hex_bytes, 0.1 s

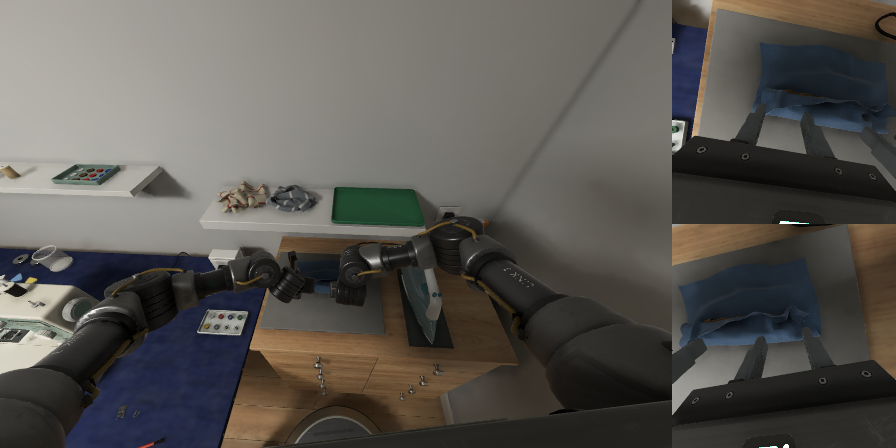R 36 713 393, -1 86 51, 100 0 1, 49. L -116 712 412, 7 86 51, 99 0 -14, 49. Base. Head -5 45. Camera 1645, 0 71 71, 100 0 0

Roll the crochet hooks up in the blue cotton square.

7B67FD7FF80383C80588D7C08088017F882F7FC88E800800800800800
